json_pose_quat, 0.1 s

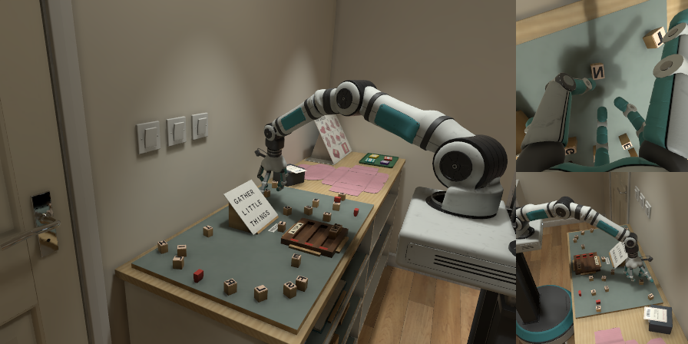R 722 -371 76, 9 -21 -97, -95 -32 -2, 42, tips 0 -29 147, 113 -37 129, 17 24 147, -17 24 146, -113 -36 129. Base. Camera 122 889 566, 45 -84 -30, -88 -48 3
{"arm": {"position": [0.722, -0.371, 0.076], "rotation": [0.060, 0.805, -0.581, 0.102], "gripper": 0.042, "thumb": [0.000, -0.029, 0.147], "index": [0.113, -0.037, 0.129], "middle": [0.017, 0.024, 0.147], "ring": [-0.017, 0.024, 0.146], "little": [-0.113, -0.036, 0.129]}, "base": [0.000, 0.000, 0.000]}

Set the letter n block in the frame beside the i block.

{"arm": {"position": [0.750, -0.383, 0.068], "rotation": [0.054, 0.749, -0.650, 0.118], "gripper": 0.043, "index": [0.114, -0.036, 0.128], "middle": [0.017, 0.023, 0.146]}}
